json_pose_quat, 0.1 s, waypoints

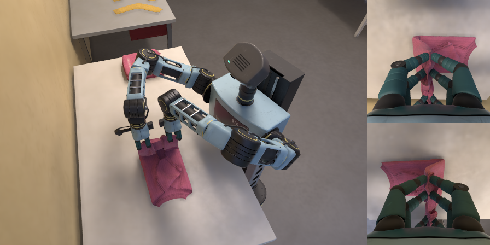R 452 -150 172, 0 0 -100, -32 -95 0, 2, tips 19 -10 129, 19 9 128, -19 9 128, -19 -9 129. L 331 -110 172, 0 0 -100, 32 95 0, 1, tips 19 11 128, 19 -6 128, -19 -10 129, -19 8 128. Base. Camera 654 431 1057, -36 -51 -78, -81 58 0
{"right": {"position": [0.452, -0.150, 0.172], "rotation": [0.001, 0.987, -0.160, -0.001], "gripper": 0.002, "thumb": [0.019, -0.010, 0.129], "index": [0.019, 0.009, 0.128], "middle": [-0.019, 0.009, 0.128], "ring": [-0.019, -0.009, 0.129]}, "left": {"position": [0.331, -0.110, 0.172], "rotation": [0.002, -0.161, -0.987, 0.002], "gripper": 0.001, "thumb": [0.019, 0.011, 0.128], "index": [0.019, -0.006, 0.128], "middle": [-0.019, -0.010, 0.129], "ring": [-0.019, 0.008, 0.128]}, "base": [0.000, 0.000, 0.000]}

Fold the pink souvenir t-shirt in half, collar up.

{"right": {"position": [0.466, -0.102, 0.146], "rotation": [-0.001, 0.987, -0.161, 0.000], "gripper": 0.000, "thumb": [0.019, 0.010, 0.118], "index": [0.019, -0.021, 0.109], "middle": [-0.019, -0.021, 0.108], "ring": [-0.019, 0.021, 0.109]}, "left": {"position": [0.346, -0.062, 0.145], "rotation": [0.004, -0.159, -0.987, 0.000], "thumb": [0.019, -0.008, 0.118], "index": [0.019, 0.023, 0.107], "middle": [-0.019, 0.022, 0.107], "ring": [-0.019, -0.022, 0.108]}}
